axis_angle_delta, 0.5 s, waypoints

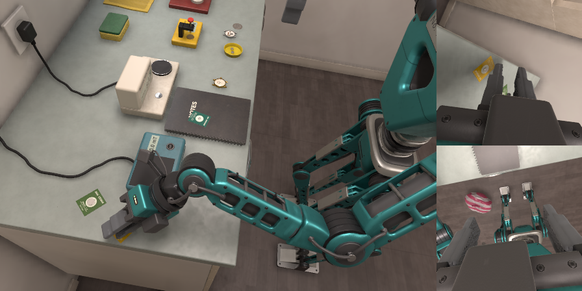R 409 26 336, 0 0 -100, 0 -100 0, 94. L 662 401 36, 68 39 -62, 53 31 79, 20. Camera 491 556 626, 0 -55 -83, -98 -15 9

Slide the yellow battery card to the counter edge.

right position: 0.0 0.0 0.0
left position: -1.7 -0.4 -1.7; rotation: 0.02 -0.07 -1.00 6.7
